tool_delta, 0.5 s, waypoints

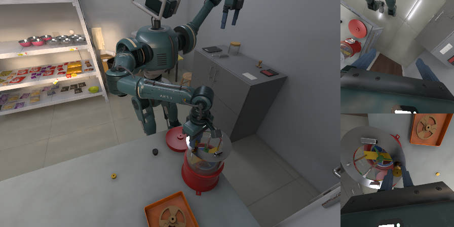R 104 486 384, 1 100 0, -75 1 -66, 24. L 325 198 972, 0 100 0, 70 0 72, 110. Base. Camera 775, 1 66 75, 100 -1 0

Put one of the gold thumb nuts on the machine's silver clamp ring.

R499501509499501500478 L500500500 B500500500
